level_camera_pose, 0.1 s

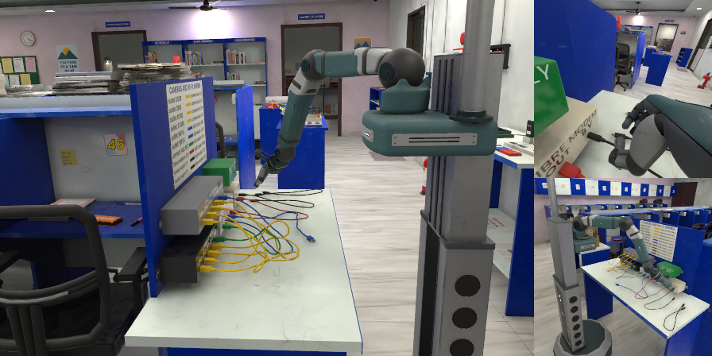R -61 463 1719, -57 82 4, 8 1 100, 9, tips 17 30 106, 18 64 108, 6 44 74. Base. Camera 546, -1 24 97, 100 3 0
R485616680443582504508501600009t500500500i500500500m500500500 B500500500

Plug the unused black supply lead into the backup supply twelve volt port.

R487615680444583504508501600010m500500501
